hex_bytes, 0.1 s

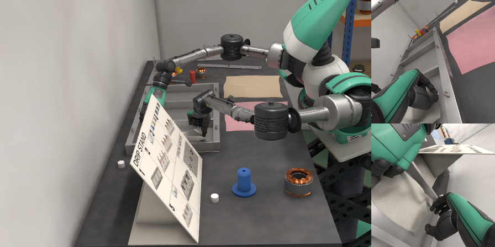R -184 775 1504, -37 93 1, -5 -1 -100, 34, tips 15 22 124, 21 71 125, 4 72 125, -12 72 122, -28 74 109. L 9 826 1496, -1 100 4, 21 5 -98, 0, tips 15 -40 123, 17 -52 125, 7 -44 66, -10 -42 58, -21 -41 53. Base. Camera 845, -3 46 89, 100 7 0

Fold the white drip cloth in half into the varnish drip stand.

7F68028088027E57FE7C2800800800800800800800800800800800800800800800800800800800800800FFF80080080080080080080080D81080180C812800800800800800800
